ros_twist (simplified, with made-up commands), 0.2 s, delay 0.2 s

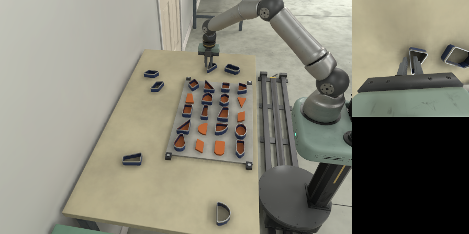R 563 -338 26, 0 0 -100, -100 3 0, 15. Base. Camera 441 1004 915, 17 -70 -69, -98 -19 -5

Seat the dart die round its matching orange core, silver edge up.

twist: {linear: {x: 0.001, y: 0.000, z: -0.002}, angular: {x: 0.00, y: 0.00, z: 0.00}}
gripper: {position: 0.000}
cmd_vel: {linear: {x: 0.000, y: 0.000}, angular: {z: 0.00}}
